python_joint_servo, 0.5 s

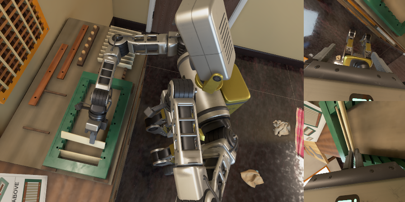R joints 79 18 -82 91 -107 61 -83, 499 77 94, 28 50 -82, -32 -76 -57, 7. L joints 127 37 -77 130 -44 96 -81, 217 103 285, 0 0 -100, 0 -100 0, 110. Torso joints 362. Base. Camera 403 340 950, -20 -42 -89, -97 20 12
right.servo_j([1.380, 0.312, -1.428, 1.591, -1.876, 1.056, -1.441])
right.gripper.move(0.007)
left.servo_j([2.224, 0.650, -1.348, 2.265, -0.772, 1.672, -1.421])
left.gripper.move(0.110)
torso.move(0.362)
base.move(0.000, 0.000, 0.000)

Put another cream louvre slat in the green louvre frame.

right.servo_j([1.367, 0.281, -1.442, 1.547, -1.889, 1.044, -1.452])
right.gripper.move(0.000)
